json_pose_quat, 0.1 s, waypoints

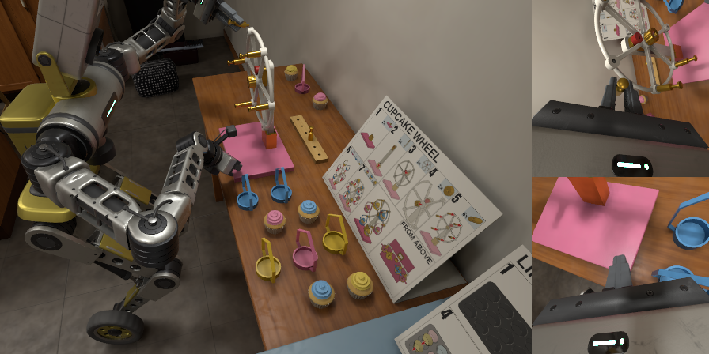R 425 -11 52, 47 46 -75, 69 -72 -1, 0. L 437 226 375, 77 -40 -50, -43 25 -87, 14. Base. Camera 486 -797 768, 2 72 -70, 100 -3 0
{"right": {"position": [0.425, -0.011, 0.052], "rotation": [0.135, -0.868, -0.349, -0.326], "gripper": 0.000}, "left": {"position": [0.437, 0.226, 0.375], "rotation": [0.264, -0.439, 0.746, -0.426], "gripper": 0.014}, "base": [0.000, 0.000, 0.000]}

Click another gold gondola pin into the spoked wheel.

{"right": {"position": [0.425, -0.011, 0.053]}, "left": {"position": [0.396, 0.177, 0.375], "rotation": [0.334, -0.324, 0.777, -0.424], "gripper": 0.000}}
